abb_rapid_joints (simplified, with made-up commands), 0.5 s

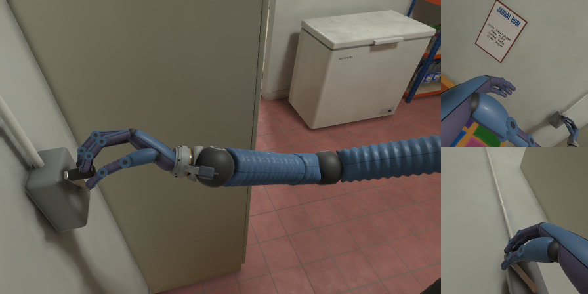R joints 58 29 -25 81 -24 -27 112, 1041 -349 1305, 92 38 -3, 31 -69 65, 18, tips 14 27 145, 26 54 141, 6 66 143, -10 54 137. L joints 69 47 -23 134 -132 84 -53, 604 170 1438, 54 -82 -19, -83 -55 3, 116, tips 15 27 139, 23 -111 142, 6 -111 142, -11 -111 137. Torso joints 383. Camera 905 23 1662, -18 -71 -68, -96 27 -2
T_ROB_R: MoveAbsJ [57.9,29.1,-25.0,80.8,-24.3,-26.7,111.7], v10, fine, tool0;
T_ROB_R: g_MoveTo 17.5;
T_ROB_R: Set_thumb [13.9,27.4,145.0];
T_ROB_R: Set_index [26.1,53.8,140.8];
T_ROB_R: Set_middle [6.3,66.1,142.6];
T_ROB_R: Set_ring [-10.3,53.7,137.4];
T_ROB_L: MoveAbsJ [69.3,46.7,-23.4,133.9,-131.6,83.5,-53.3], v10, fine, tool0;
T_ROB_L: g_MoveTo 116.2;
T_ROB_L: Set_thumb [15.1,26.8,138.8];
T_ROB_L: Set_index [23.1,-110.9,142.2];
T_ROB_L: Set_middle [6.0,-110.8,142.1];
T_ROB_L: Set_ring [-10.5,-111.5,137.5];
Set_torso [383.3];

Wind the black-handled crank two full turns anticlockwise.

T_ROB_R: MoveAbsJ [74.8,44.3,-64.0,79.5,-21.9,-14.3,82.1], v400, fine, tool0;
T_ROB_R: g_MoveTo 3.0;
T_ROB_R: Set_thumb [20.8,69.4,137.0];
T_ROB_R: Set_index [19.7,33.8,130.6];
T_ROB_R: Set_middle [5.8,44.2,134.6];
T_ROB_L: MoveAbsJ [69.2,46.6,-23.6,133.7,-131.7,83.4,-53.4], v10, fine, tool0;
